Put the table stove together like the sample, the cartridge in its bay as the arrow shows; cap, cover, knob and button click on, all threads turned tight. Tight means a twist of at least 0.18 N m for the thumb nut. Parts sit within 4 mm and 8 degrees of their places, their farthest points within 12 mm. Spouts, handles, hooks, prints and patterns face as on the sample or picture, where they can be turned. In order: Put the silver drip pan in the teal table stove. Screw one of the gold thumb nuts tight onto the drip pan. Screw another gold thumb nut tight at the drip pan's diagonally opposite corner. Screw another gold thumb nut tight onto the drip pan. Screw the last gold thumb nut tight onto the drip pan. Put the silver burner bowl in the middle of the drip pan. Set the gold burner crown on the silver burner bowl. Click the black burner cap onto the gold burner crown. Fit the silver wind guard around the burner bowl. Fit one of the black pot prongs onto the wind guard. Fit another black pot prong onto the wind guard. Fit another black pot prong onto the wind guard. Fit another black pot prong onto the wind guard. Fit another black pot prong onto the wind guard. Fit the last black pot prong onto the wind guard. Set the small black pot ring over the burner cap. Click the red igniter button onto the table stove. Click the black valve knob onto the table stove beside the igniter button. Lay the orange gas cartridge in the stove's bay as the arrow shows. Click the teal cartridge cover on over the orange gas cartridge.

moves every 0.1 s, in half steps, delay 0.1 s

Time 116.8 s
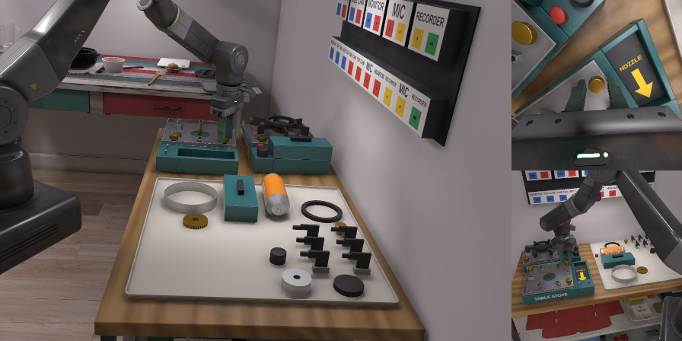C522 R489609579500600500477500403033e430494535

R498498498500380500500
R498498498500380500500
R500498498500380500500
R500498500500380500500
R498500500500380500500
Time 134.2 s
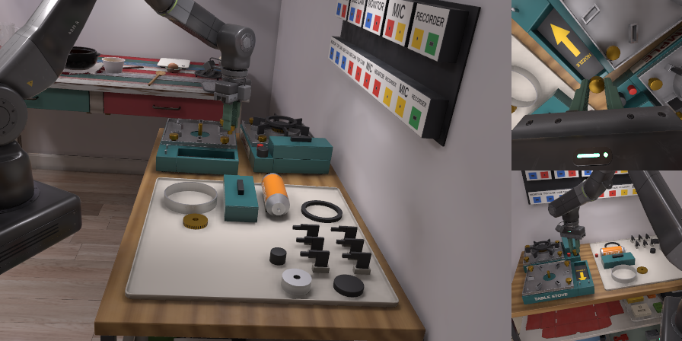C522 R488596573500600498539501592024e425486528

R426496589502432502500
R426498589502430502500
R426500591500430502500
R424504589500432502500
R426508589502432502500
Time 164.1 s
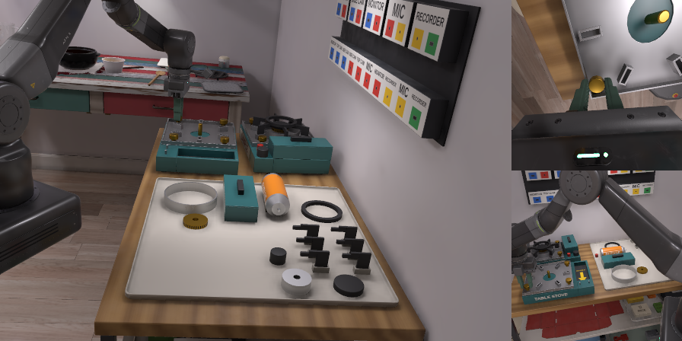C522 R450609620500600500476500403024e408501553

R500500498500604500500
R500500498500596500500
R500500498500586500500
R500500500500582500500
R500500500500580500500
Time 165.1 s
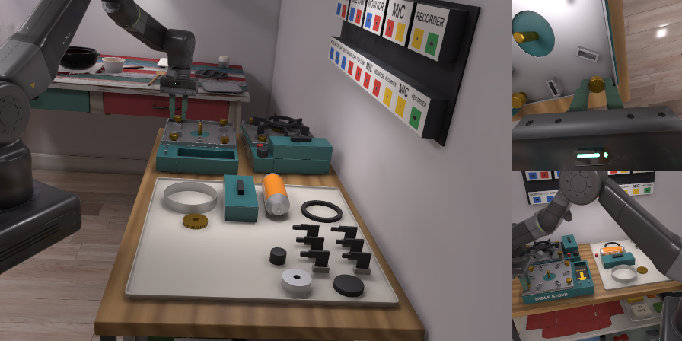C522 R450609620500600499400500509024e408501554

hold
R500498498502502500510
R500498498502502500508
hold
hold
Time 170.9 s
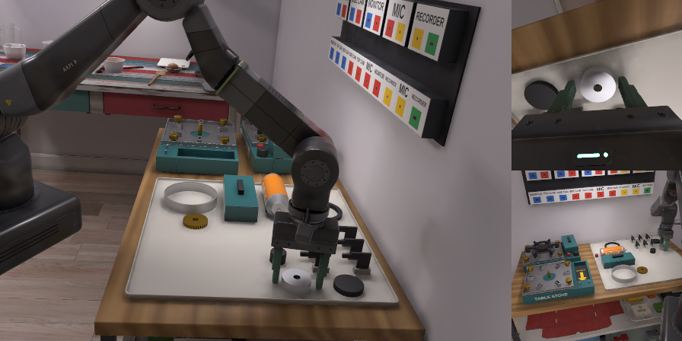C522 R530624435500600500400500509068e466504461

R498498500500500500460
R498498500498500500460
hold
R500498502500500500460
R498498502500500500490
R498498500500500500490
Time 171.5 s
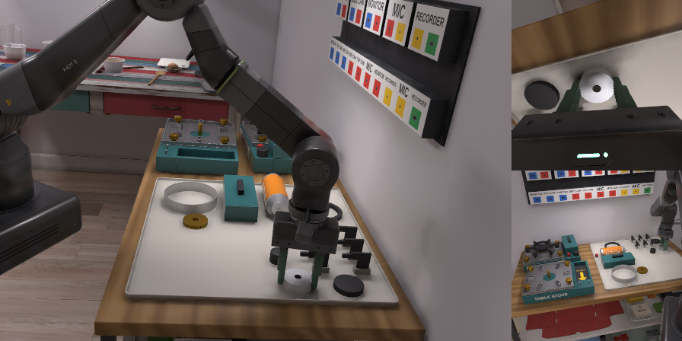C522 R531624435500600500400500509049e466504461

R498498500500500500490
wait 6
R498498502
R498498504
hold
hold
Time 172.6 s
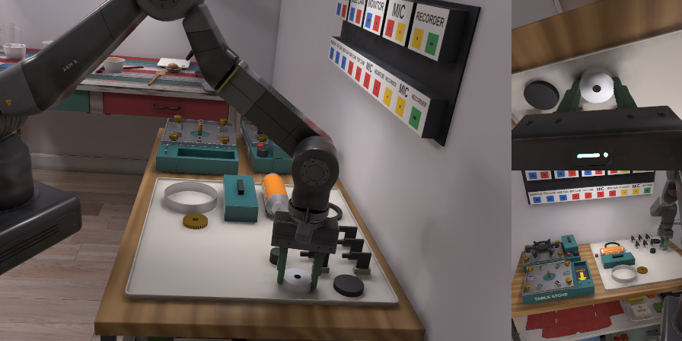C522 R530624436500600500400500509049e466503461

hold
R496478504
R493454510
R488434529
R480426555
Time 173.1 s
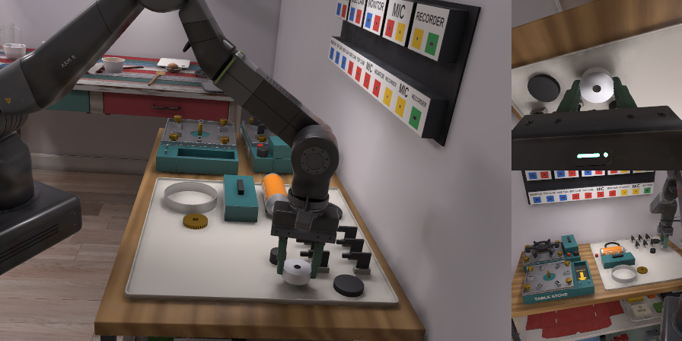C522 R529616438500600500400500509049e461498463

R468428584
R463436602
R458450613
R456460617
R456468621
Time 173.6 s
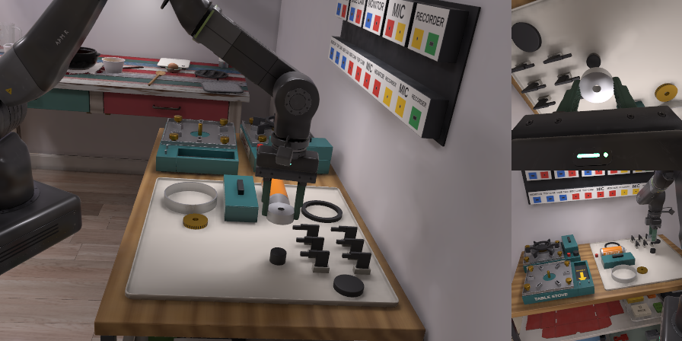C522 R519600465500600499400500509049e448484477

R456474621
R456480621
R454484621
R454486623
R454488623
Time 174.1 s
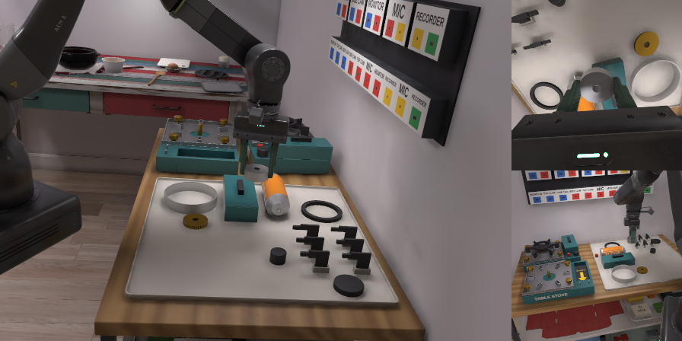C522 R507595498500600499400500509049e436477492

R454490621
R454492621
R454494623
R456496623
R456498621
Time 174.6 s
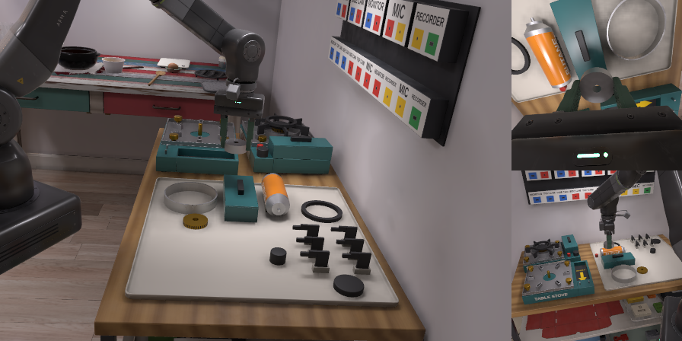C522 R495594531500600499400500509049e428476506

R456500621
R454502623
R454504623
R454504621
R454506621
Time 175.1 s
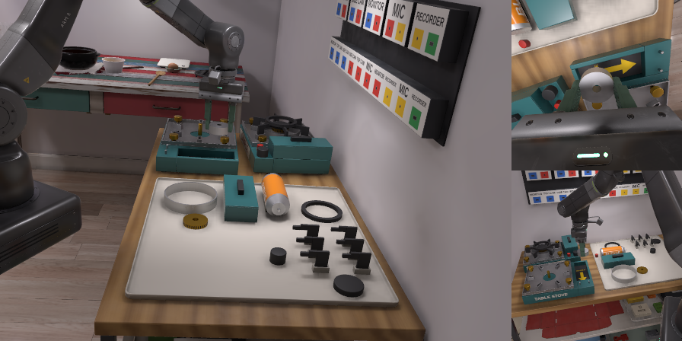C522 R483595565500600499400500509049e422481522

R454510621
R456512619
R459514609
R464516594
R475516566
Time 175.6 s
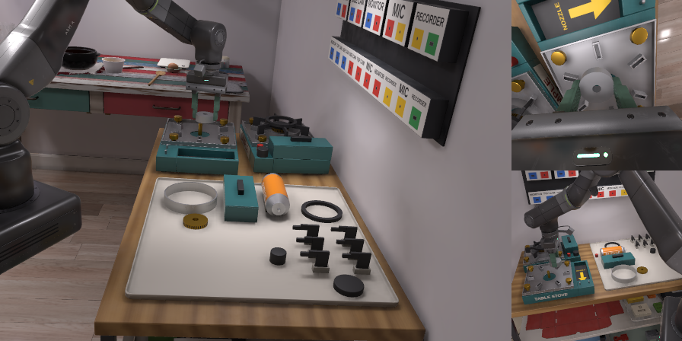C522 R471599595500600499400500509049e418490538

R485514539
R493508516
hold
R500498498
hold
hold
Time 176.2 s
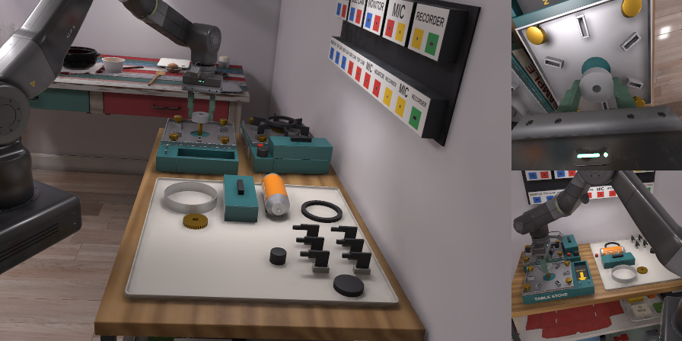C522 R469601600500600500400500509049e417493542

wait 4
R498504494
R499512492
R498520494
R498524496
R498528498
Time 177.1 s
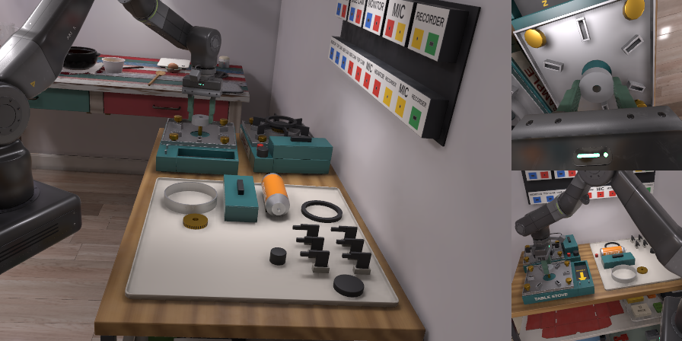C522 R469605599500600500400500509049e418494543

R498528498
R498528498
R500526498
R500516498
hold
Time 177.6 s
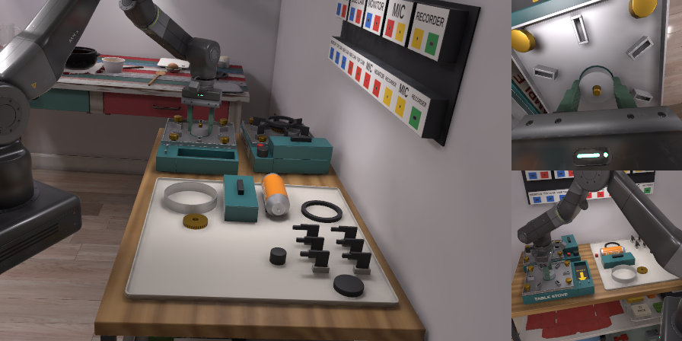C522 R469612599500600500400500509049e419497545

hold
R498500498500500500514
hold
hold
hold
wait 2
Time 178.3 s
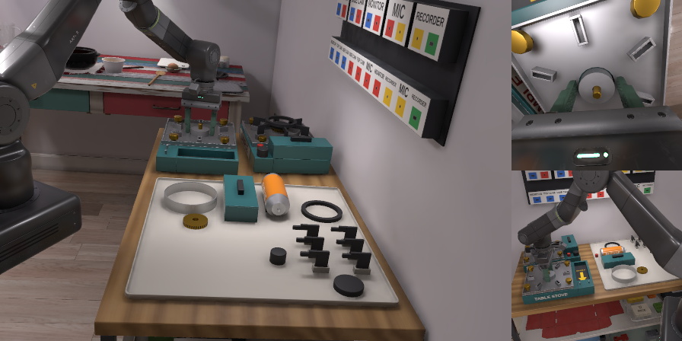C522 R469613599500600500400500509063e420497545

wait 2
R500482500
R500466498500500500505
R499464482
R501474460
R505484430
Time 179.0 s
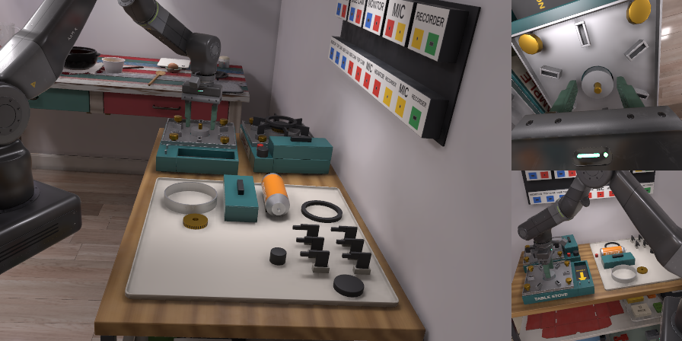C522 R469607595500600500400500509067e418493541

R507490402
R508494382
R509498372
R509502370
R509504368
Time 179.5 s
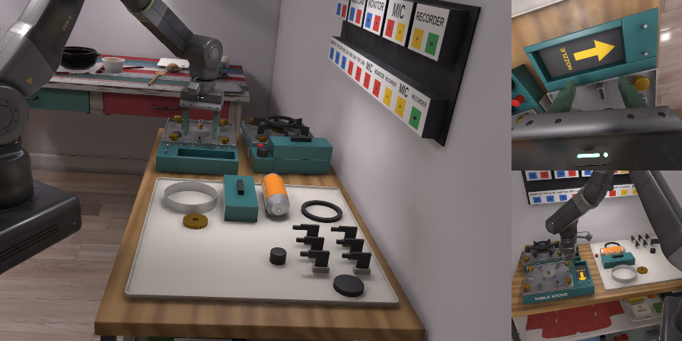C522 R472606565500600500400500509068e420482525

R509506368
R507508370
R507508370
R509510370
R509512370
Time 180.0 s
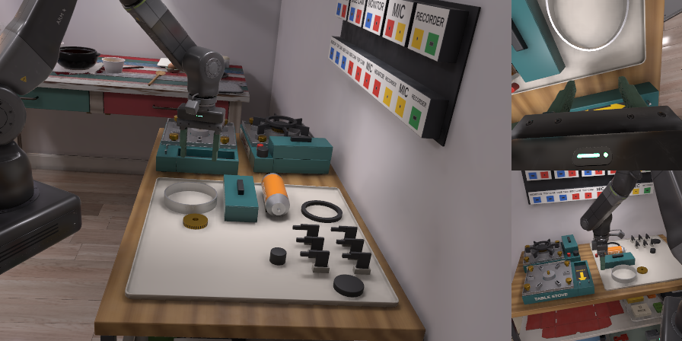C522 R475608530499600500400499509068e424475509

R509514370
R507516370
R507518372
R508520384500500498500
R507522398
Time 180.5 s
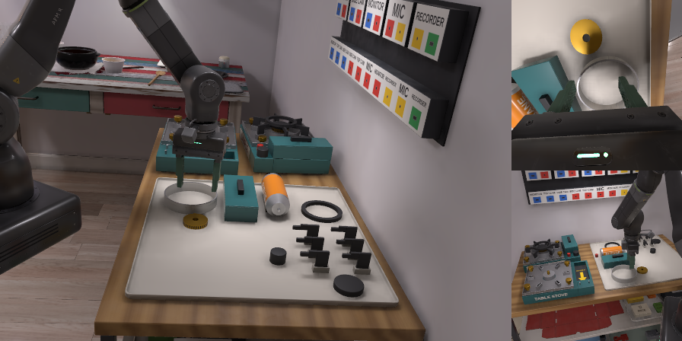C522 R478613496500600501400500509068e431474494

R505522428
R503520458
R501512482
R498504496498500500500
hold
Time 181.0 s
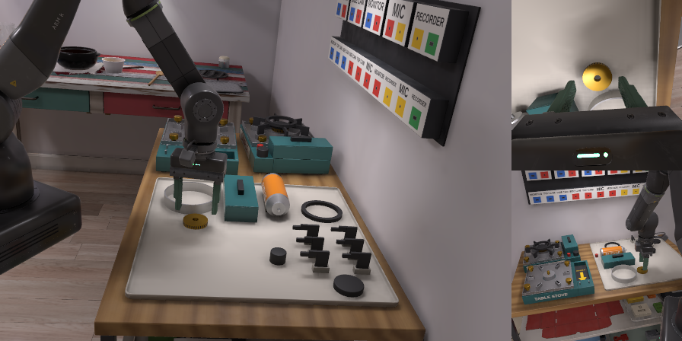C522 R479617485500600500400500509068e436477489

hold
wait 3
R498498502
hold
hold
hold
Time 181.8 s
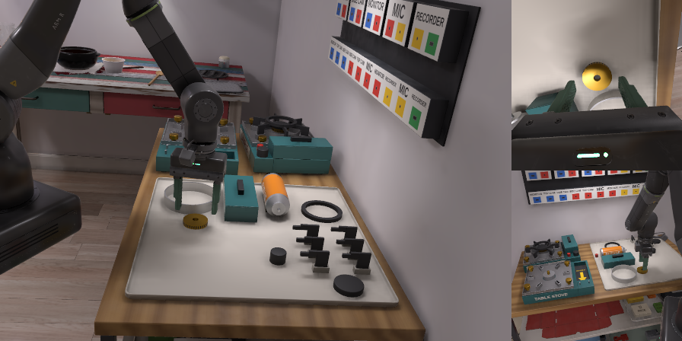C522 R479617485500600500400500509068e436477490

R498516502
R498530502
R500534500
R498528500
R498518500
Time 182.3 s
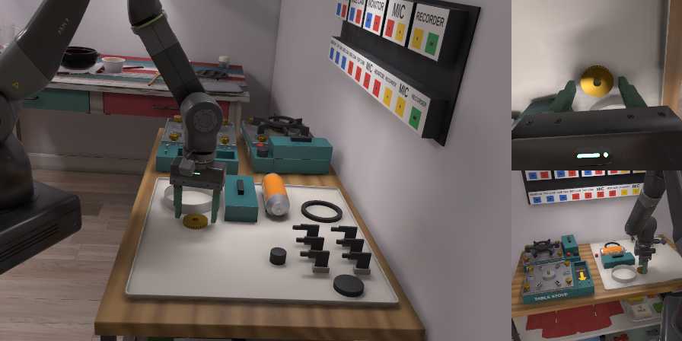C522 R479624485500600500400500509068e441481491

hold
hold
R498498500500500500460
R498498500500500500460
R500498500500500500460
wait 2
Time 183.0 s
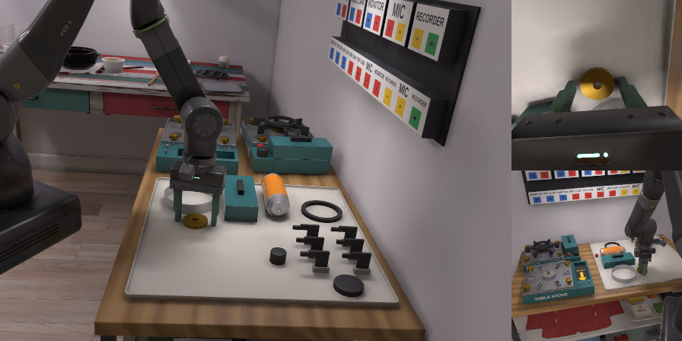C522 R479625485500600500400500509053e442481492

R498498500500500498460
R498498500500500498490
R498500500500500500490
R498500500500500500490
hold
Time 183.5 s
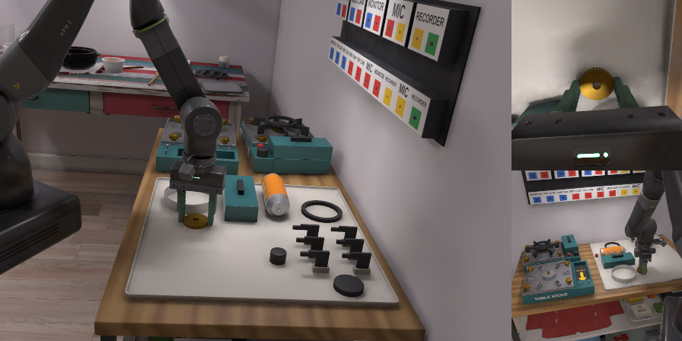C522 R479625485500600500400500509053e442481492

hold
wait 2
R498480504
R497458510
R494438530
R494428552
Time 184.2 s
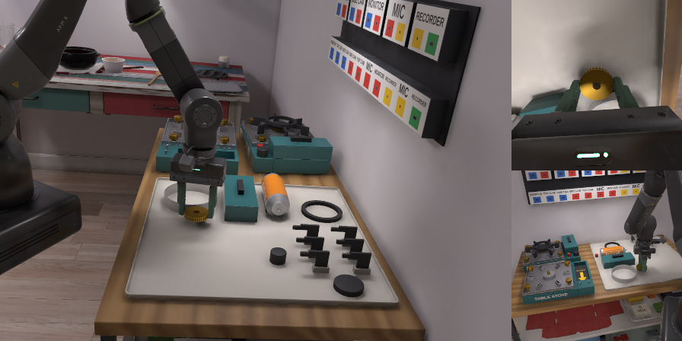C522 R479617488500600500400500509053e435476491

R492428582
R491438604
R490452616
R490462622
R490470624
